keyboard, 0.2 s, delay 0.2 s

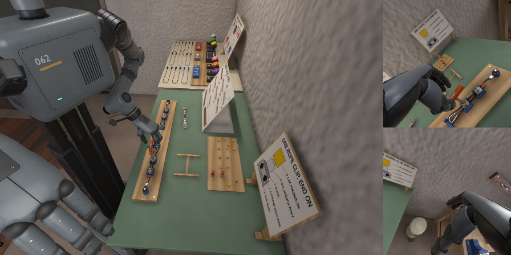R -164 262 106, 0 100 0, 88 0 -47, 96, tips 17 -13 122, 29 106 123, 6 107 125, -18 107 121. L -178 633 579, 0 100 -1, -97 0 26, 30, tips 17 -24 124, 26 -70 125, 6 -70 125, -13 -40 66. Base. Camera 794, 1 68 73, 100 -2 0

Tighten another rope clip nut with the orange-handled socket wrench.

L> f9 q1
